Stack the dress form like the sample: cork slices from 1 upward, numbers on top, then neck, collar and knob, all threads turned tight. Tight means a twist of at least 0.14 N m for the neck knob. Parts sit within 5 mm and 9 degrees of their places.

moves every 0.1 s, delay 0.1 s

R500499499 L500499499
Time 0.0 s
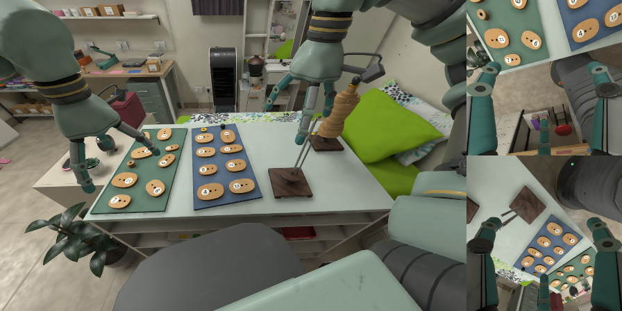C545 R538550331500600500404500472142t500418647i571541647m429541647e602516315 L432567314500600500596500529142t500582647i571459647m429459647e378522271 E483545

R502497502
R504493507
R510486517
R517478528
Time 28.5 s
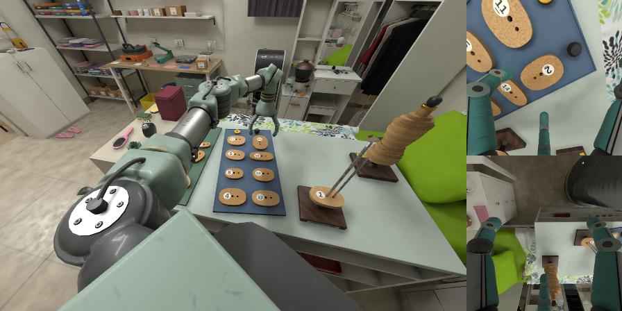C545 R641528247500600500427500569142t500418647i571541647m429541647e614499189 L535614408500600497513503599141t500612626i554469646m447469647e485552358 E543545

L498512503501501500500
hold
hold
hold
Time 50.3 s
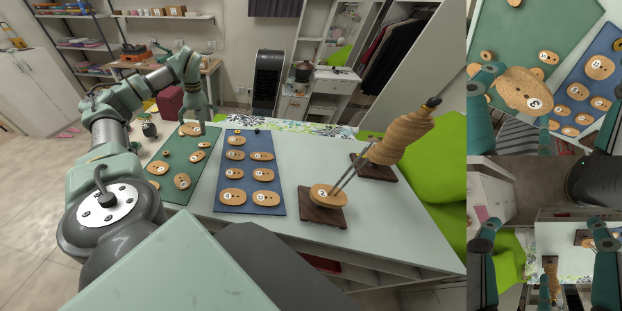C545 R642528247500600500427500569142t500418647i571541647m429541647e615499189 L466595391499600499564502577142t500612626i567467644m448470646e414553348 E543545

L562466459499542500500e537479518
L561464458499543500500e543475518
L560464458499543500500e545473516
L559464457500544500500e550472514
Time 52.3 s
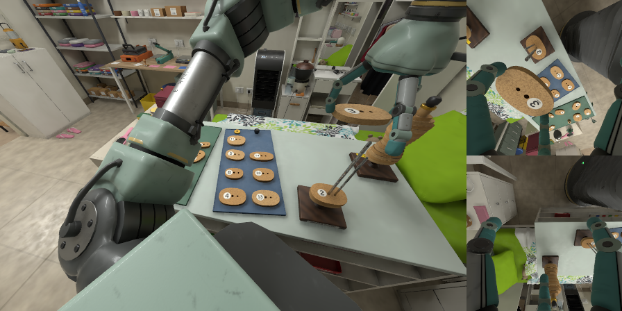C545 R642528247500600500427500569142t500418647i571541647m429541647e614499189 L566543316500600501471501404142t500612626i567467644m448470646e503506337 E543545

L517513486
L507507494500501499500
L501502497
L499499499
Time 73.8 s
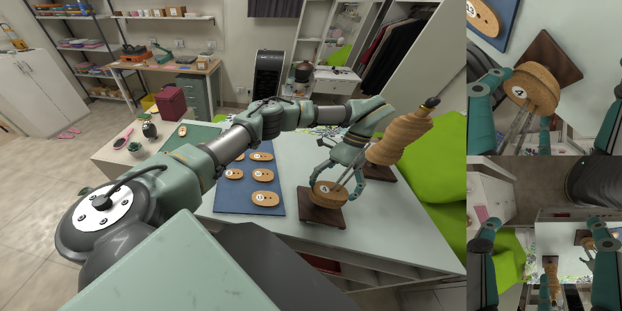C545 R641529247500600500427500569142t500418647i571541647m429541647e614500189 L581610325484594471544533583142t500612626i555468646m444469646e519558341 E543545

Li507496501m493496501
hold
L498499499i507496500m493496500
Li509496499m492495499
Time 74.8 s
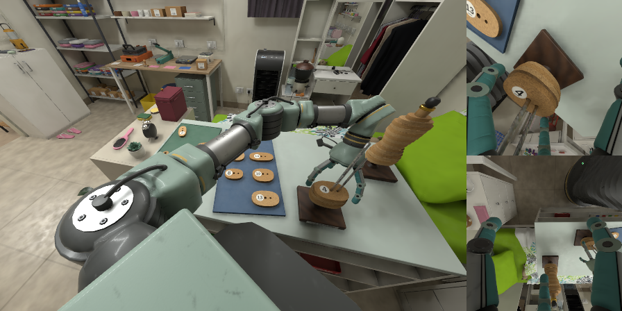C545 R641529247500600500427500569142t500418647i571541647m429541647e614500189 L581610325484594471544533583142t500612626i566462646m433462646e519558341 E543545

L502488508
L504479520
L502473531500502499500
L493472545499509497500
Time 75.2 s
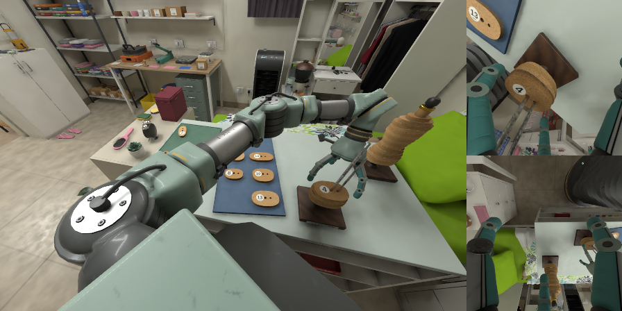C545 R641529247500600500427500569142t500418647i571541647m429541647e614500189 L582606329484594471544533583142t500612626i566462646m434462646e521555340 E543545

L482477552497519494500
L473485548496530491500
L470491538495538488500
L468495527494543487500
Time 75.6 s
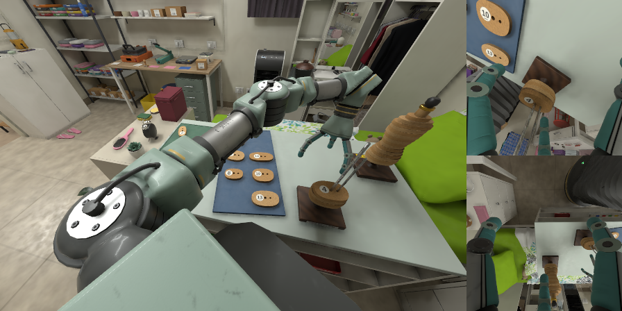C545 R641529247500600500427500569142t500418647i571541647m429541647e614500189 L577599346484594471566532568142t500612626i566462646m434462646e519546341 E543545

L467497521494545486500
L465498518495545486500e467500521
L463498516496545487500
L461499514496545487500
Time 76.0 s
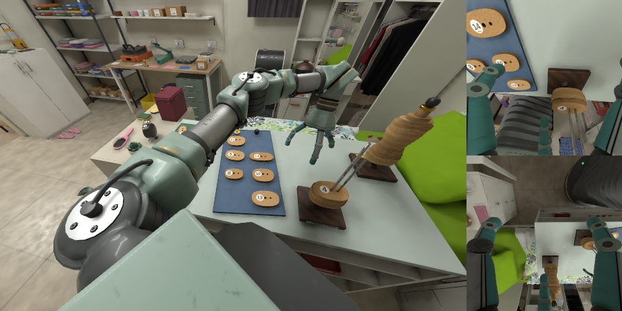C545 R641529247500600500427500569142t500418647i571541647m429541647e614500188 L566598354485595473596521521142t500612626i566462646m434462646e508544348 E543545

L459499513497545487500
L458500512497545487500
L456501512498545487500
L455502511499545488500
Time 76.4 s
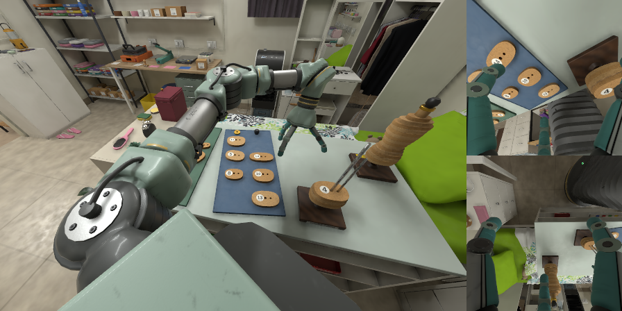C545 R641529247500600500427500569142t500418647i571541647m429541647e615500188 L552598359487597478594505465142t500612626i566462646m434462646e493542356 E543545

L454502511499545489500
L453504511500546489500
L452506511501546490500
L452507511502546490500
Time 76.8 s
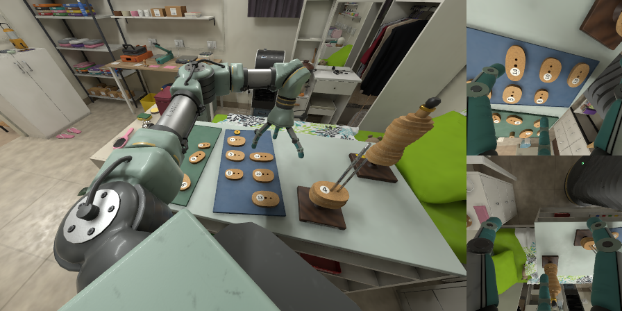C545 R641529247500600500427500569142t500418647i571541647m429541647e615500188 L536600364490598484560493421142t500612626i566462646m434462646e475541360 E543545

L452509511503545491500
L452511511503545492500
L451513512504546492500
L450516513505546493500
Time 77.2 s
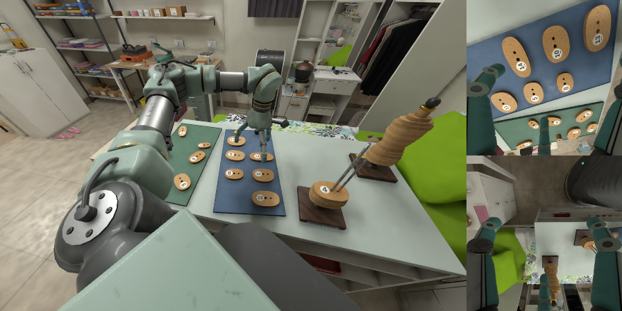C545 R641529247500600500427500569142t500418647i571541647m429541647e615500188 L519604369495600492508493401142t500612626i566462646m434462646e455541361 E543545

L449521513506544494500
L454527512506534496500
L462531510504523498500
L476529507502512499500
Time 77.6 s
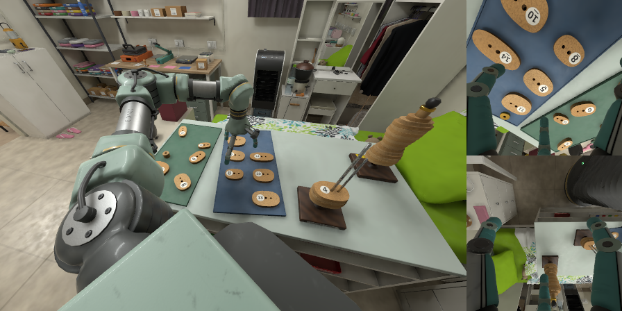C545 R642529247500600500427500569142t500418647i571541647m429541647e615500189 L502612374500600501459501409142t500612626i566462646m434462646e436545357 E543545

L488522503
L496512501
L499504499
hold
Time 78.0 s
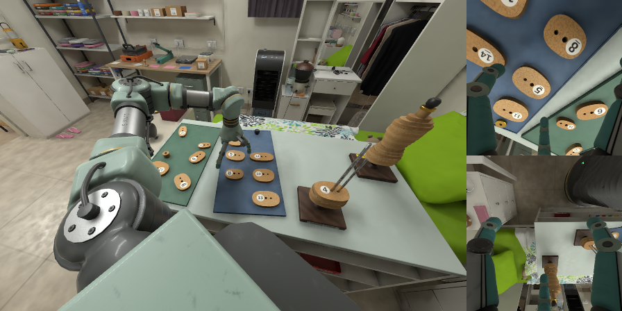C545 R642529247500600500427500569142t500418647i571541647m429541647e615500189 L498620375501600501453502412142t500612626i566462646m434462646e430549356 E543545

hold
hold
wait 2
L501498499
L502498498
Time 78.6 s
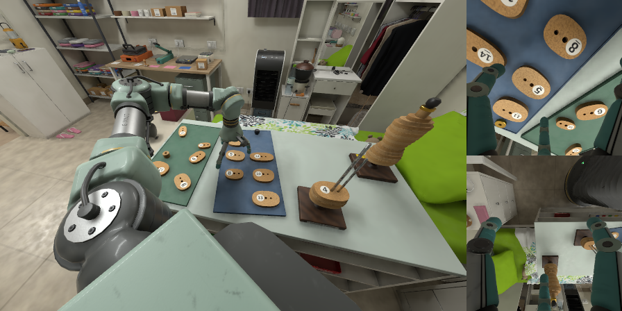C545 R642529247500600500427500569142t500418647i571541647m429541647e615500189 L498620375501600501453502412142t500612626i566462646m434462646e430549356 E543545

hold
hold
hold
L499507499
L499516499
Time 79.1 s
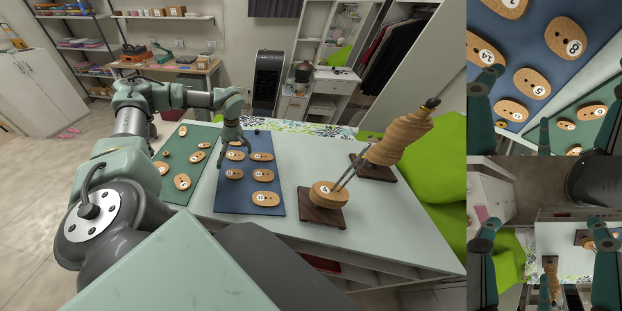C545 R642529247500600500427500569142t500418647i571541647m429541647e615500189 L498620375501600501453502412142t500612626i566462646m434462646e431549356 E543545

L498524499500501500500
L499524500
L499519500
L499513499
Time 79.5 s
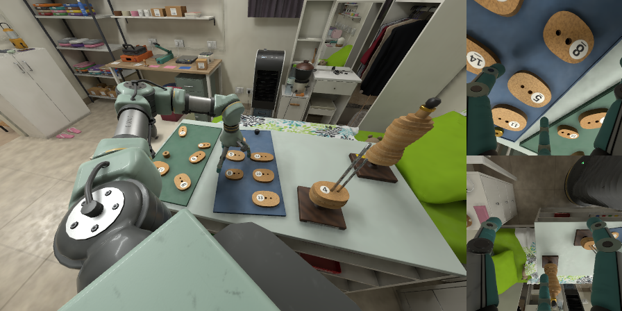C545 R642529247500600500427500569142t500418647i571541647m429541647e615500189 L498627375501600501452501412142t500612626i566462646m434462646e431552356 E543545

hold
hold
L500499499
hold
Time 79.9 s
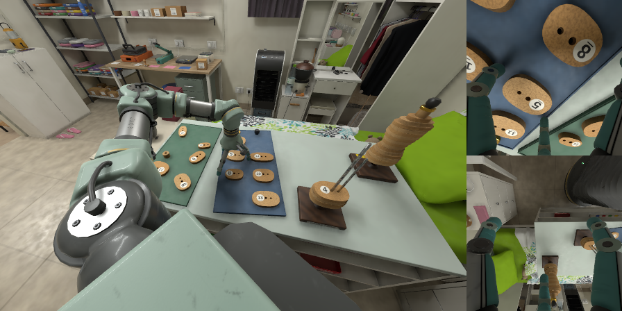C545 R642529247500600500427500569142t500418647i571541647m429541647e615500189 L498631375501600501452502412142t500612626i566462646m434462646e432553356 E543545

hold
Li488507502m511506502
hold
Li488507501m511506501
Li491505500m509505500
Li492504499m508504499
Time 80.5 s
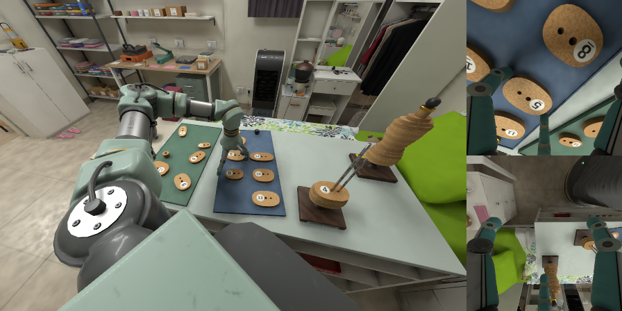C545 R642529247500600500427500569142t500418647i571541647m429541647e615500189 L498631375501600501452502412142t500612626i555468648m443467648e432553356 E543545

Li494503499m507504499
Li492504498m508504498
Li490503498m511504498
Li487503498m514504498
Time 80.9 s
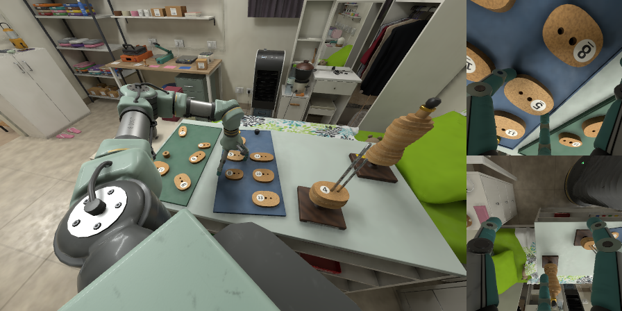C545 R642529247500600500427500569142t500418647i571541647m429541647e615500189 L498631375501600501452502412137t500612626i551472647m448472647e432553356 E543545

Li483503499m518504499
Li480503499m522504499
Li477502500m524502499
hold
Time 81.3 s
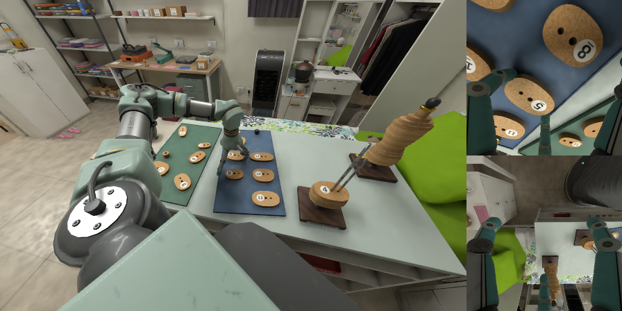C545 R642529247500600500427500569142t500418647i571541647m429541647e615500189 L498631375501600501452502412135t500612626i551473645m449473646e432553356 E543545

L500497499
L500492499
L500484499
L503470497
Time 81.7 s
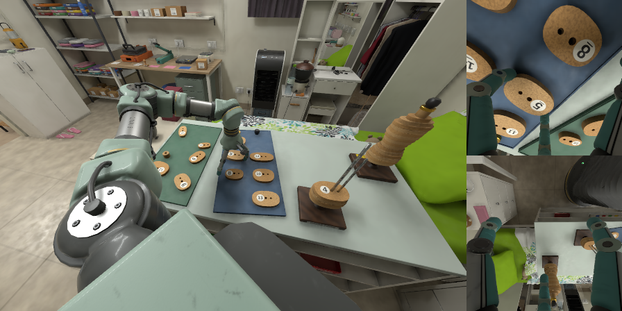C545 R642529247500600500427500569142t500418647i571541647m429541647e615500189 L498630375501600501452502412136t500612626i551472646m450472646e432553356 E543545

L508457494
L520445486i494502500m505501501
L531439479i490503500m508502501
L540438472i486504500m512503502
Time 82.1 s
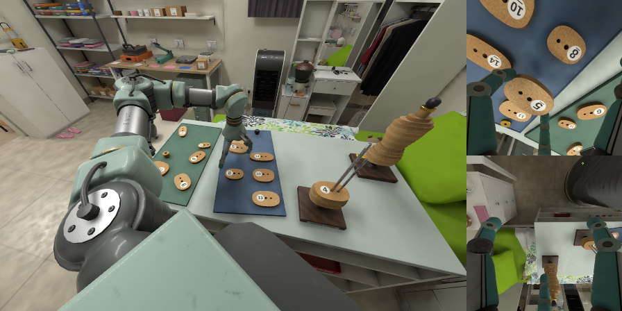C545 R642529247500600500427500569142t500418647i571541647m429541647e615500189 L503615372501600502452502412137t500612626i552472646m448472646e433548356 E543545

L545440468i482504499m517504501
L546442465i478504499m521505501
L546443464i476504498m525505498
L545443463
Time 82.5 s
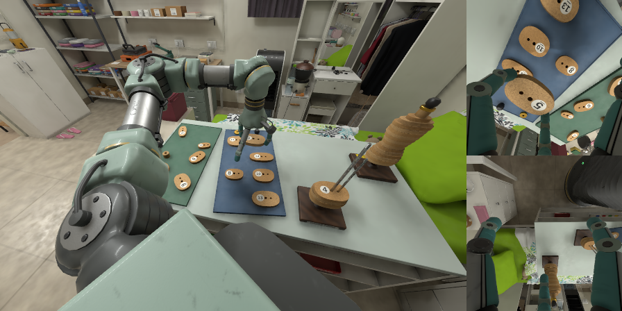C545 R642529247500600500427500569142t500418647i571541647m429541647e615500189 L518594361501600502452502412136t500612626i551473646m448472647e445538359 E543545

L545442463
L545442462
L545443462i493500500m507500498
L544444461i490500500m510499498
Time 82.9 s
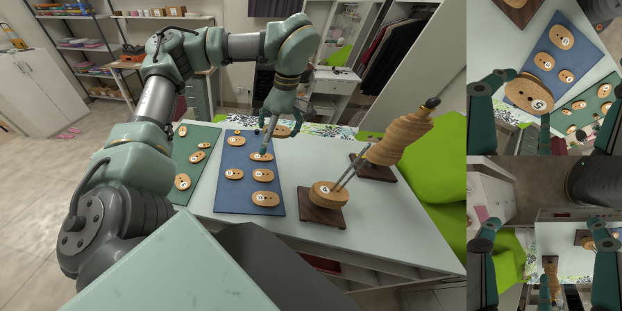C545 R642529247500600500427500569142t500418647i571541647m429541647e615500189 L534573348501600502452502412135t500612626i551473646m449473647e462525357 E543545

L544445461i487501500m512499498
L544447459i483501500m517500498
L546451457i479502500m521502499
L548460452i477502499m523504499
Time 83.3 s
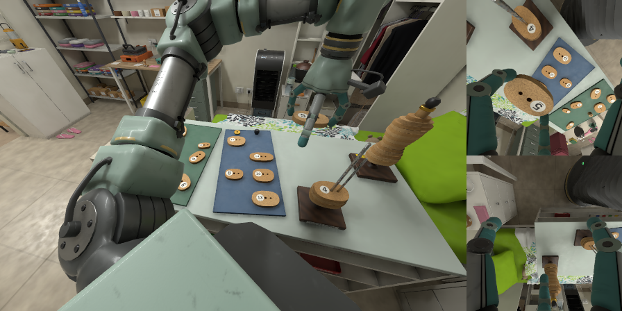C545 R641529247500600500427500569142t500418647i571541647m429541647e615500189 L550554334500600501452501412137t500612626i551472646m449470645e480511349 E543545

L549471450
L545489453
L539504461
L527512473i495502500m506504502
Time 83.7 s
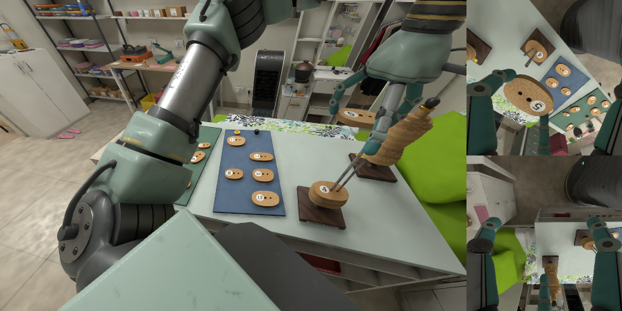C545 R641529247500600500427500569142t500418647i571541647m429541647e614500189 L568546317500600502452502412137t500612626i551471647m449470645e499502337 E543545

L516512484500501499500i492504500m509506503
L506506493i488505499m513508503
Li484506499m517507502e507507501
Li480505498m522505499
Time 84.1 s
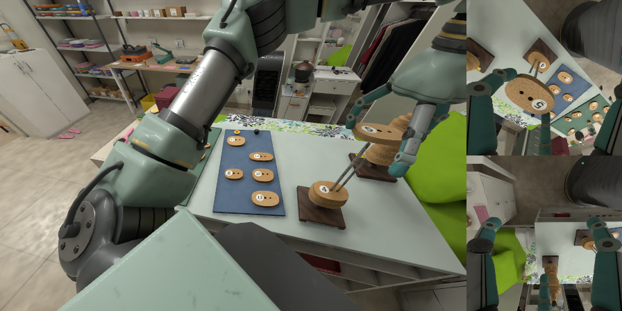C545 R641529247500600500427500569142t500418647i571541647m429541647e614500189 L574549312501600502452502412135t500612626i551473646m448475648e508504332 E543545

Li477503498m523500498
hold
hold
L498499500
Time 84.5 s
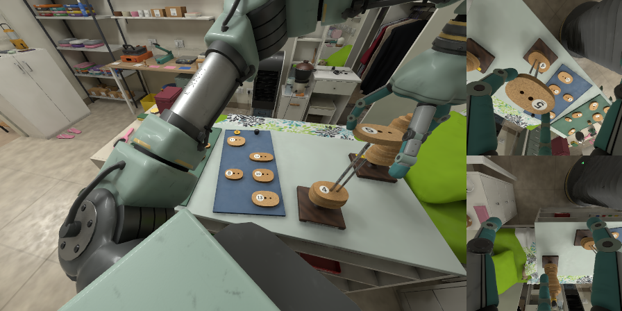C545 R641530247500600500427500569142t500418647i571541647m429541647e615500189 L574550311501600502452502413135t500612626i551474646m449473648e508506333 E543545

L497499500
L496500501
hold
hold
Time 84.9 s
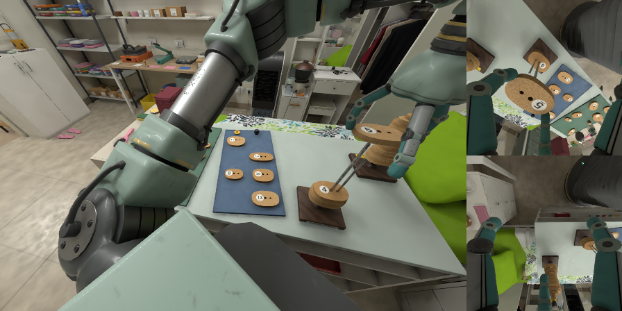C545 R641530247500600500427500569142t500418647i571541647m429541647e615500189 L574550312501600502452502413135t500612626i551474646m449473648e508506333 E543545

hold
L500503499504499499500
L501507499507499498500
L501510499507499498500
L500511499
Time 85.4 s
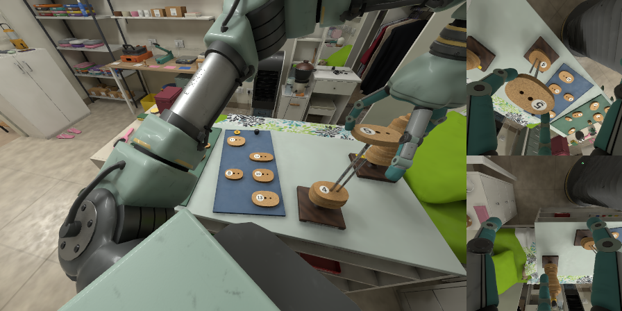C545 R641529247500600500427500569142t500418647i571541647m429541647e615500189 L574551312502600506452506412135t500612626i551474646m449473648e508506333 E543545

L498511500
L498510501
L498508501
L498506500
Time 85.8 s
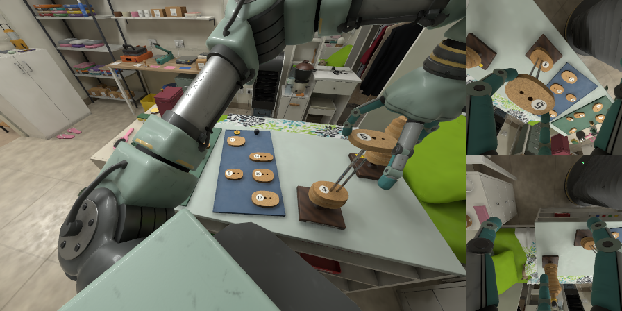C545 R641530247500600500427500569142t500418647i571541647m429541647e615500189 L574556312503600509453509412135t500612626i551474646m449473648e509508334 E543545

hold
hold
hold
L498506499
